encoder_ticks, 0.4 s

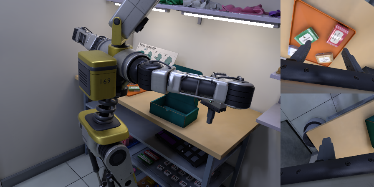R joints 94 62 -104 116 -93 80 -127, 390 -261 132, 0 0 -100, 0 100 0, 0. L joints 58 96 -74 105 -95 68 -145, 345 504 110, 12 5 -99, -41 91 -1, 80. Torso joints 452. Base. Camera -428 -861 660, 52 76 -40, 84 -54 8
3119,2759,865,3368,989,2957,608,0,2706,3137,1210,3238,966,2820,395,80,452,0,0,2048

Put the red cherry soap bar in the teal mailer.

3119,2759,865,3368,989,2957,608,0,2679,3164,1179,3187,1012,2743,153,76,452,0,0,2048
